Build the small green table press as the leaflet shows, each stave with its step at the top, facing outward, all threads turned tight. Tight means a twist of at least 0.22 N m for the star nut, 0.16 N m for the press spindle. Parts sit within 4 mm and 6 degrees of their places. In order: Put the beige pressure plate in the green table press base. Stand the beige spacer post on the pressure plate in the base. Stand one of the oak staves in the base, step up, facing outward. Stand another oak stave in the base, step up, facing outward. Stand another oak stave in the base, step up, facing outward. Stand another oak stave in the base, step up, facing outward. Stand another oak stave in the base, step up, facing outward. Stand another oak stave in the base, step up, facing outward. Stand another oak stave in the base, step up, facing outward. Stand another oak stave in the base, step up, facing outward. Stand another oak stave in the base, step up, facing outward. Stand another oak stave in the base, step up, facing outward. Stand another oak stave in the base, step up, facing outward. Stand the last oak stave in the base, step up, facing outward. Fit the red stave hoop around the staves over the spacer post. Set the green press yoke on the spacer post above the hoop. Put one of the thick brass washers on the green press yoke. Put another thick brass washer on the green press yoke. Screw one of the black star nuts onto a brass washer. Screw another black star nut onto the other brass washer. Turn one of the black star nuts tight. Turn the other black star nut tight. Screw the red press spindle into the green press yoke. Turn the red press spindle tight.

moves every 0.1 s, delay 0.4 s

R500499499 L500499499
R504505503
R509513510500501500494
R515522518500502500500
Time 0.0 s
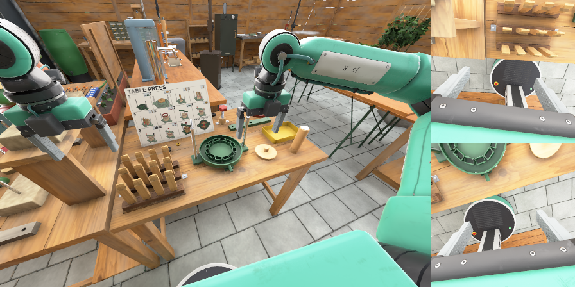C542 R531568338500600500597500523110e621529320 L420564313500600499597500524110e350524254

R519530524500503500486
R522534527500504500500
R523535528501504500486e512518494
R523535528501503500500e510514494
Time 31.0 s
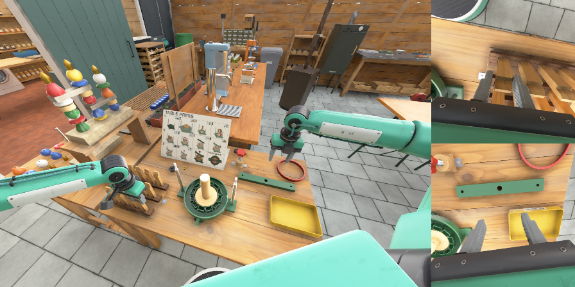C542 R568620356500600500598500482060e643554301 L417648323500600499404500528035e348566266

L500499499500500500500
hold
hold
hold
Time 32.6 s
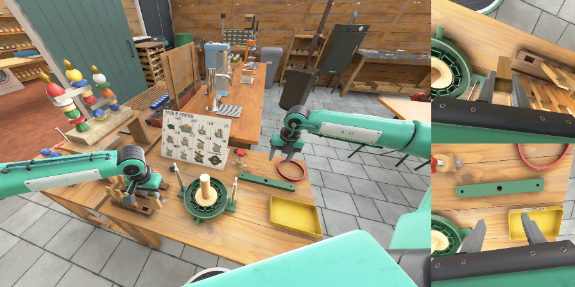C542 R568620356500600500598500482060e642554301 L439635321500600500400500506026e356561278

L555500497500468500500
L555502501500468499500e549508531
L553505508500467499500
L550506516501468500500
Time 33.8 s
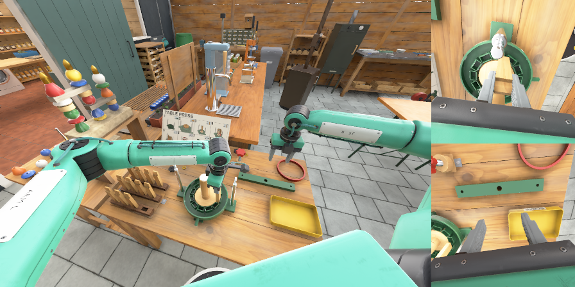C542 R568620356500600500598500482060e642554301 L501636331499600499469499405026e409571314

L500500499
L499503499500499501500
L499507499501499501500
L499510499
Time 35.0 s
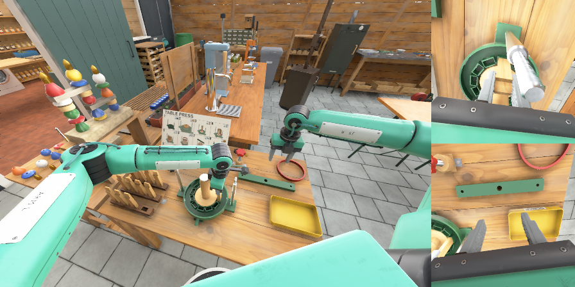C542 R568620356500600500598500482060e642554301 L502644333499600501472500404026e412576314

hold
hold
hold
L500492499e500494501
L500480499e499486502
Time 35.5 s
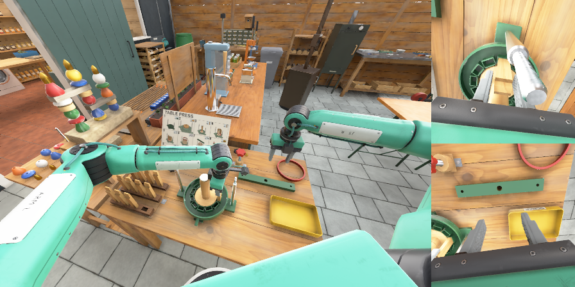C542 R568620356500600500598500482060e642554301 L502644333499600501472500404036e412576314

L497467498
L493459497
L483458496
L469463496
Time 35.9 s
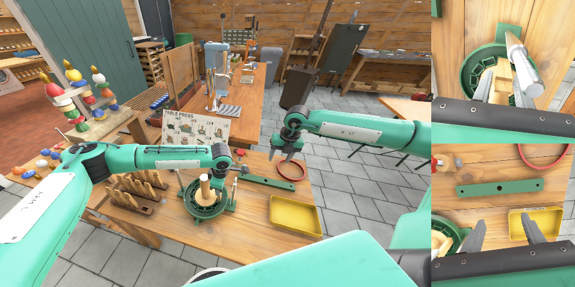C542 R568620356500600500598500482060e642554301 L502642333499600501472501404036e412575314

L456473495500500500497
L449484495500500500497
L446494496e453493478
L447502498
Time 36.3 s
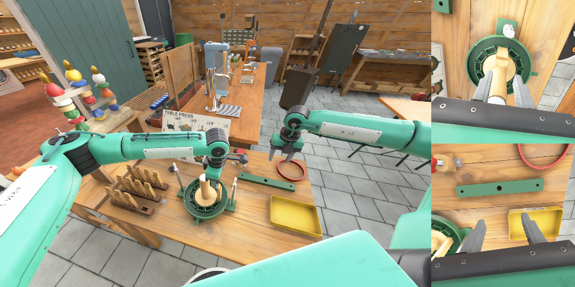C542 R568620356500600500598500482060e642554301 L497626332499600501472501404036e407566314

L448508500
L448514502
L448516504499500500497
L448516505500500500497
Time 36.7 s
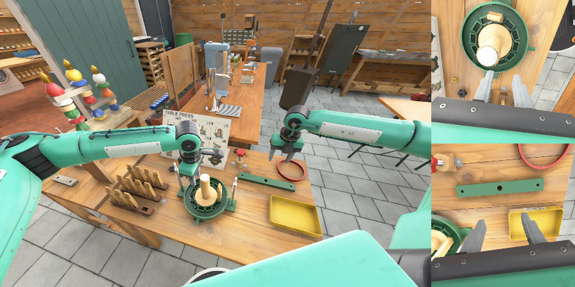C542 R568620356500600500598500482060e642554301 L476620331500600501472501404033e389562307

L449516506e470504471
L449515508500500500500
L450515509
L453515508
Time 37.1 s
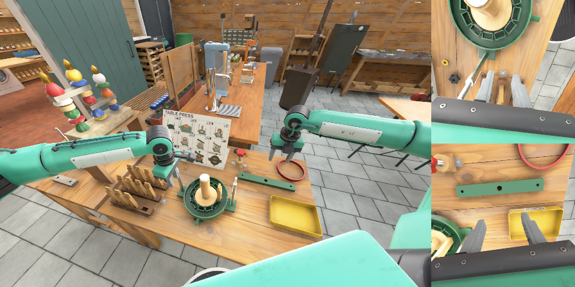C542 R568620356500600500598500482060e642554301 L454626333500600500472500404030e371564295

L461513507
L472509505
L484505502
L494502500
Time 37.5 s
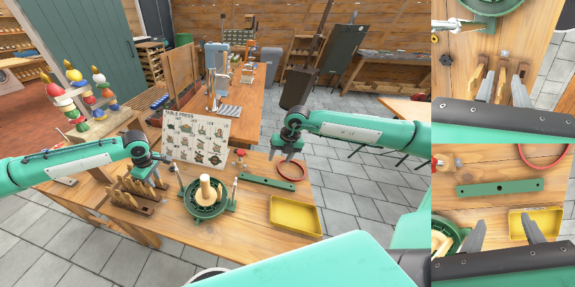C542 R568620356500600500598500482060e643554301 L432634336500600500472500404030e359566282

L499500499500501500500
hold
hold
L499512499
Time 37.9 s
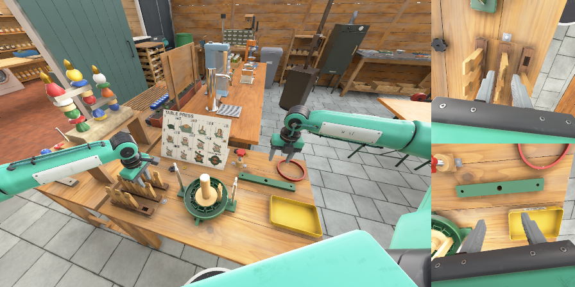C542 R568620356500600500598500482060e643554301 L422637338500600500472500404030e355568276

L499524499e502508502
L498527498
L498521499
L500513499
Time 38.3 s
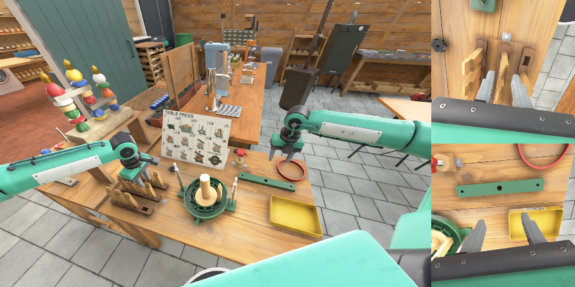C542 R568620356500600500598500482060e643554301 L422638339500600500471500404030e354568276

L500505498
L500501499
hold
hold
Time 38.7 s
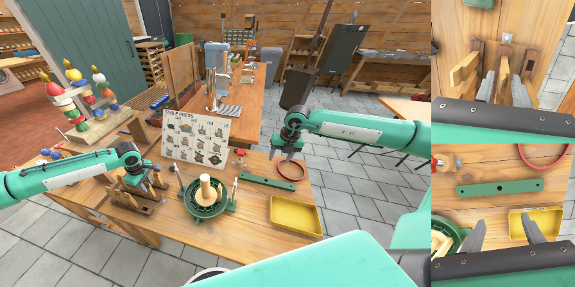C542 R568620356500600500598500482060e643554301 L421648338500600500471500404030e355572276

L499499499500499500477
hold
hold
hold
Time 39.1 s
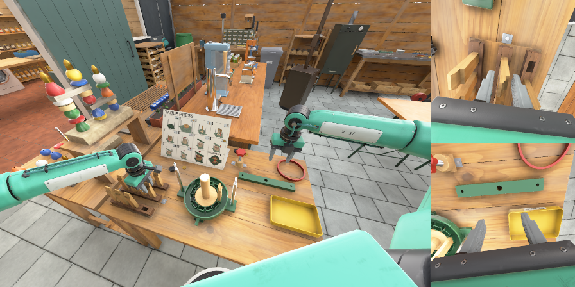C542 R568620356500600500598500482060e643554301 L422649338500600500471500404030e355572276

L500497499
L500487499
L501477498
L505477495501497500500
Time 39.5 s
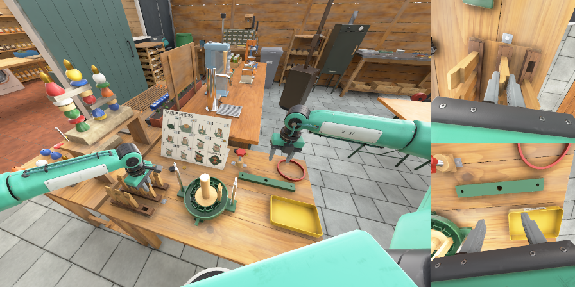C542 R568620356500600500598500482060e643554301 L421649338500600500472500404013e355572276

L512482491501494500500
L522487486500489500500
L531490482499485500500
L537492481499482500500e514500518
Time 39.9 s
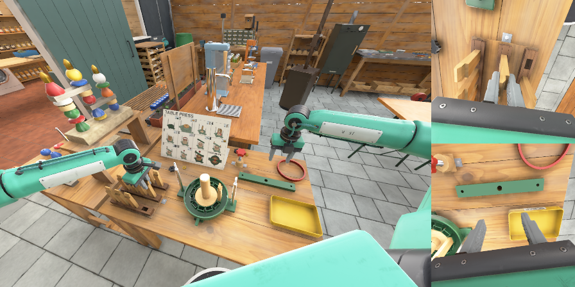C542 R568620356500600500598500482060e643554301 L422643338500600500472500404013e355570276

L539492482500482500500e516500520
L539493484500482499500e518501521
L539495486500482499500e522505523
L540495489500482500500
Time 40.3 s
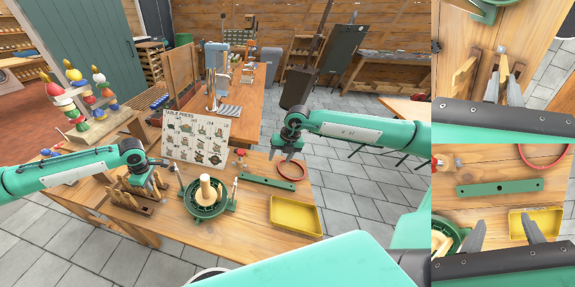C542 R568620356500600500598500482060e643554301 L433638332499600500490500400013e356569278

L541496491500482500500
L542497493500482499500
L542498494500482499500
L541499494500482499500
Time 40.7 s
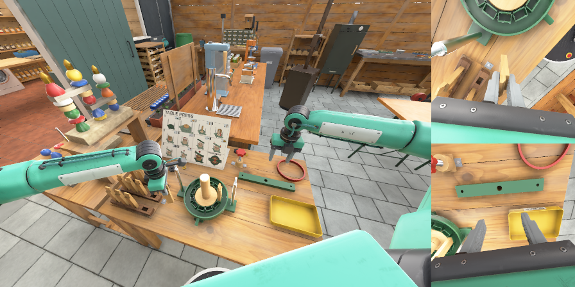C542 R568620356500600500598500482060e643554301 L450636326499600500518500402013e364570287

L541501493500482499500
L541502494500482500500e536507521
L541502495500483500500e538506520
L541502501500487499500e540505518
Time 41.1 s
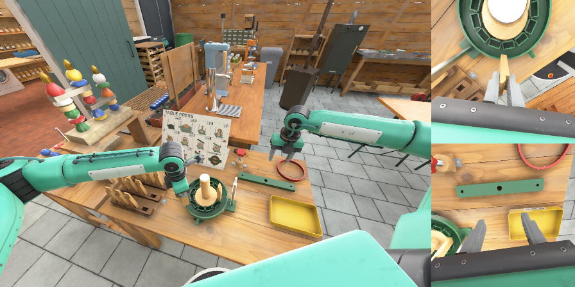C542 R568620356500600500598500482060e642554301 L468635324500600500543500410013e377573298

L539502505500492499500e537506515
L529501507
L519501507
L508500504
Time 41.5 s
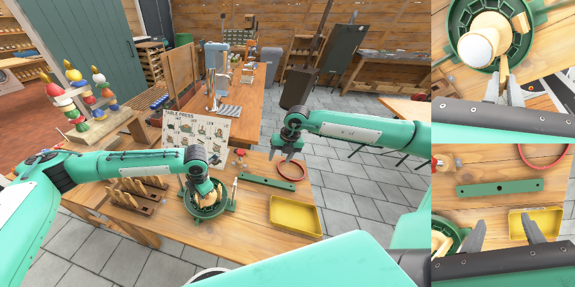C542 R568620356500600500598500482060e642554301 L486636322499600500565500424013e392576307

hold
L499499499
hold
hold
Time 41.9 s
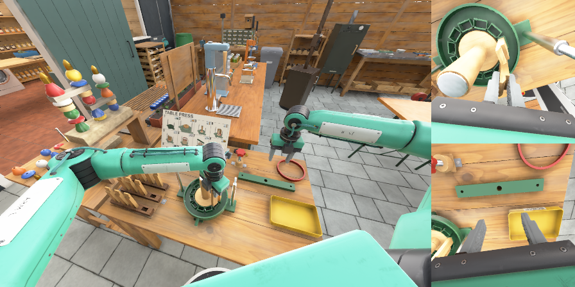C542 R568620356500600500598500482060e642554301 L497637325500600500568500427013e405578312

L501503499500499500500
L501508498499499500500
L500510498
L500510499
L500511499
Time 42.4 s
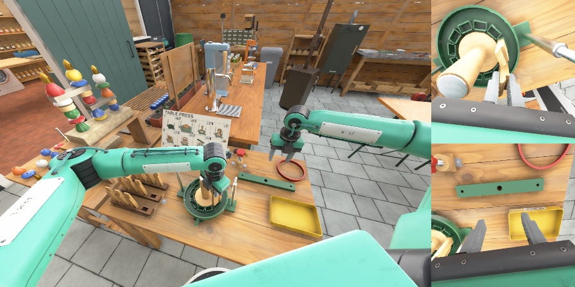C542 R568620356500600500598500482060e642554301 L498637325500600500568500427013e405578312

L500512499
L499508499
hold
hold
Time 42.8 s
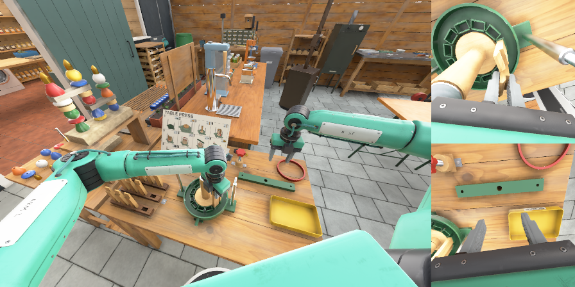C542 R568620356500600500598500482060e642554301 L498641325500600499569499428013e406581312

L499501499500500500514
hold
hold
hold
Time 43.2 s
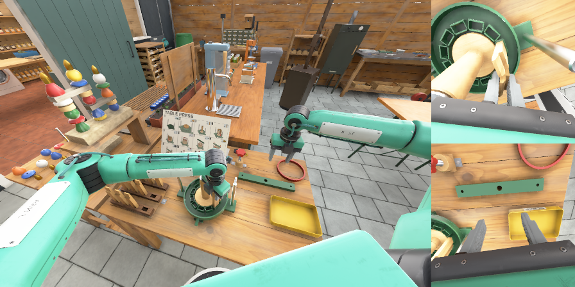C542 R568620356500600500598500482060e642554301 L498644325500600499569499427013e406583311

L499491498
L499479499
L498467499501502500500
L495459498501506500500
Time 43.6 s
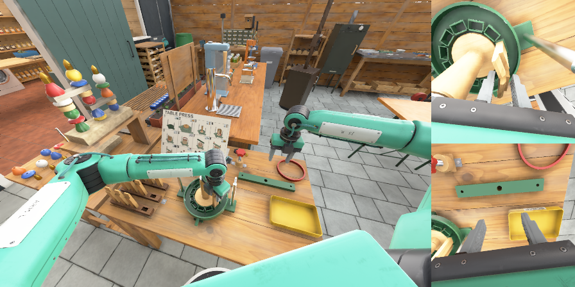C542 R568620356500600500598500482060e642554301 L498645325500600499569499427027e406583311

L485459498500511500500
L471464499500515500500
L457475500500517500500e462480487
L450487501500518501500
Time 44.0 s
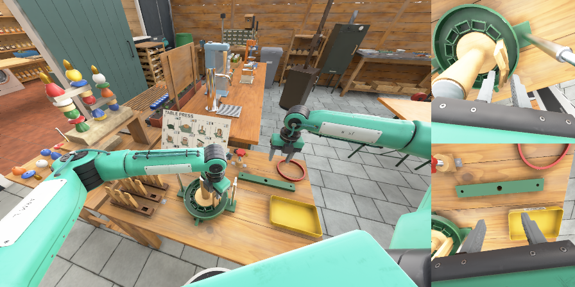C542 R568620356500600500598500482060e642554301 L498637325500600499568499427027e406579312

L448498504500519501500
L448506508500519500500
L449511511500518500500
L451514514500518500500
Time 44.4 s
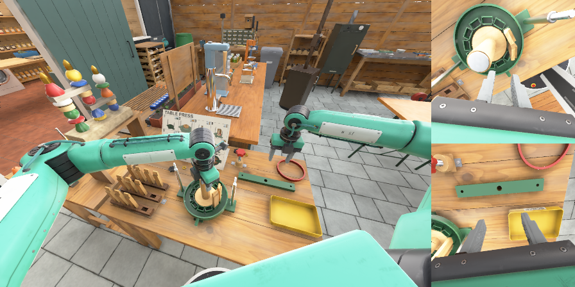C542 R568620356500600500598500482060e642554301 L487622325500600500552500414027e394570309

L453515519500518501503
L454514523501518501500
L456511526501519500500e482499483
L456510528501519500500e487497487
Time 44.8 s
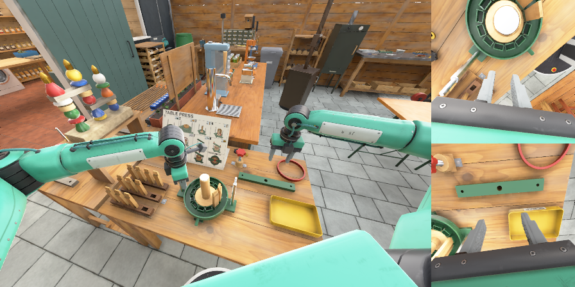C542 R568620356500600500598500482060e642554301 L465624329500600500526500404027e377569299

L459510529501518500500
L462513528501517500500
L470513524500514500500
L479510517500508500500
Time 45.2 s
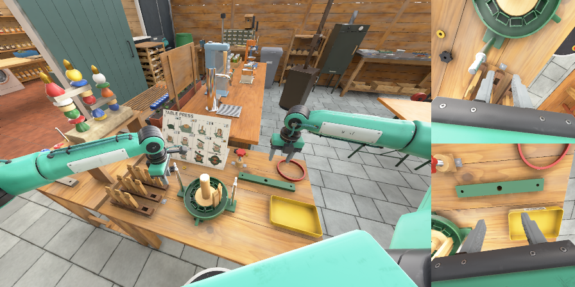C542 R568620356500600500598500482060e642554301 L445630339500600500499500400030e366570289

L489506509501504500500
L496502503
hold
hold
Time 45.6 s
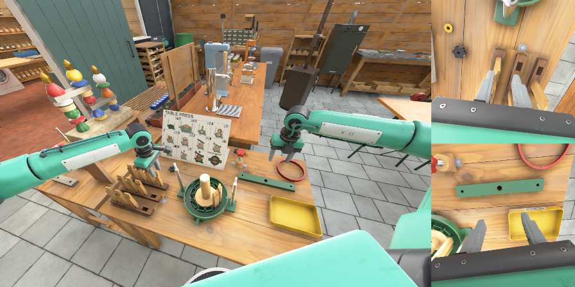C542 R568620356500600500598500482060e643554301 L429636351500600499475499403030e363571286

hold
L499512499
L498524500
L498527500
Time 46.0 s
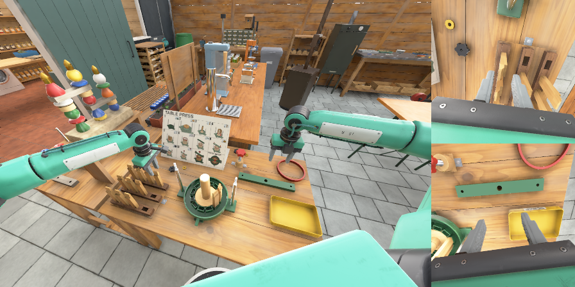C542 R568620356500600500598500482060e643554301 L427638354500600500471500404030e363572286

L499521500
L499513499e503503503
L500505499500499500500e502501502
L500500499e502500502
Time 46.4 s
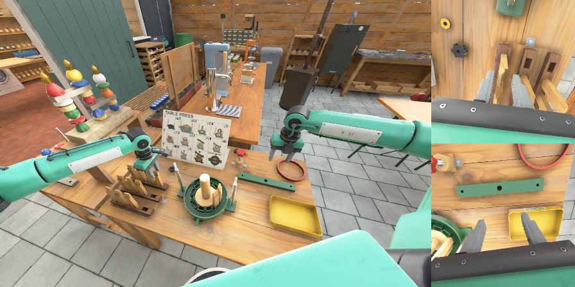C542 R568620356500600500598500482060e643554301 L426644354500600500471500404030e363574286

hold
hold
L499499499500500500476
hold
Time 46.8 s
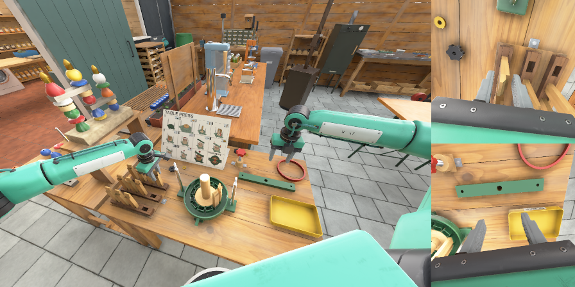C542 R568620356500600500598500482060e643554301 L426649354500600500472500404030e364576286

hold
hold
hold
hold
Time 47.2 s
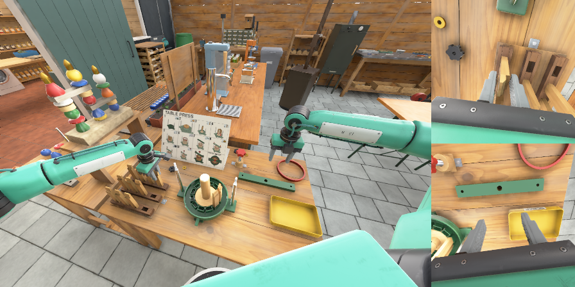C542 R568620356500600500598500482060e643554301 L426649354500600500472500404014e364576286

L500487499
L501475499501499500500
L506472500501494500500
L515476502500487500500
L528477505500477500500
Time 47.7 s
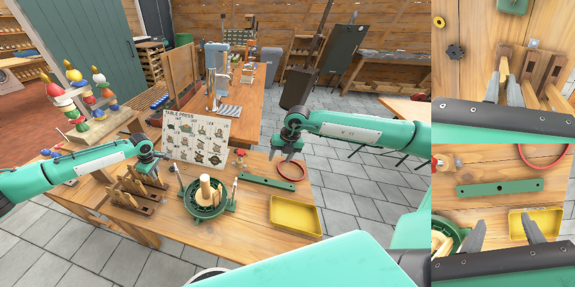C542 R568620356500600500598500482060e643554301 L426649354500600499472499404013e364576286

L539477508500468500500
L546480509500465500500e531496528
L548483509500464499500e533494528
L550488508500464499500
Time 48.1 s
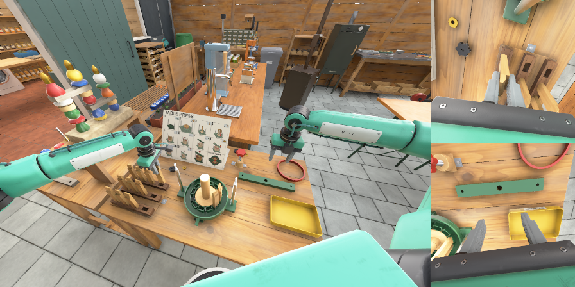C542 R568620356500600500598500482060e643554301 L431638355500600500486500401013e365573288

L550493505500464499500
L551500501500463499500
L550506496500463500500
L549510489500464500500
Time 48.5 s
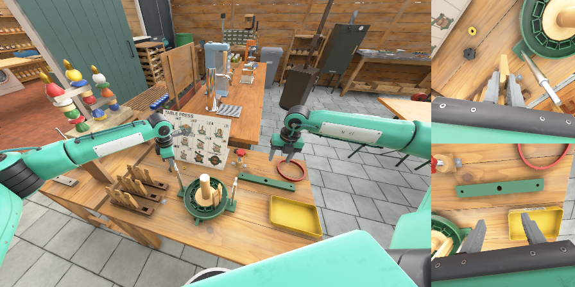C542 R568620356500600500598500482060e642554301 L450630359500600500537500407013e377570298

L548511483500464499500
L546510477500463499500e531512510
L543508474500463500500e528509508
L540506471500465500500
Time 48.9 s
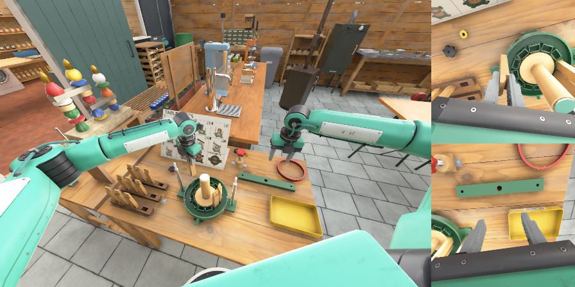C542 R568620356500600500598500482060e642554300 L473631359499600500580500440013e393572308

L535504471500468499500
L526501476500475499500
L515501482500483500500
L507500490500492500500
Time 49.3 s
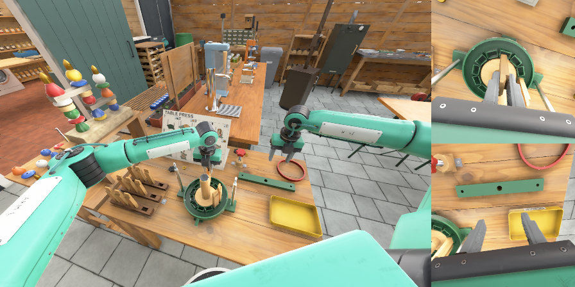C542 R568620356500600500598500482060e642554301 L492636350499600500599501490013e406577312

hold
hold
hold
hold
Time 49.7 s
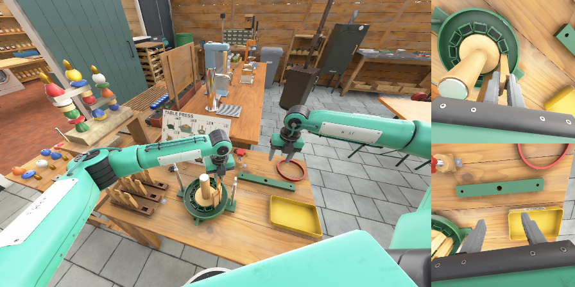C542 R568620356500600500598500482060e642554301 L502637341499600500598501522013e413582313

L500503499501499499500
L501508499
L500510498
L499510499
L499511499
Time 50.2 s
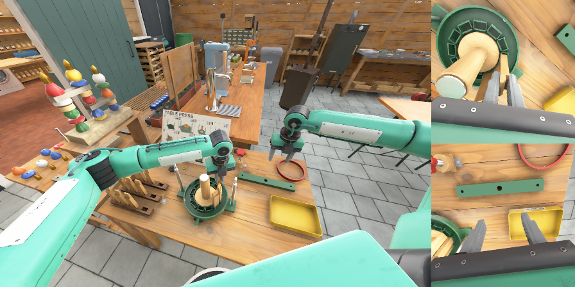C542 R568620356500600500598500482060e642554301 L503637341500600500597500523013e413582313

L499512499
hold
hold
L499500499
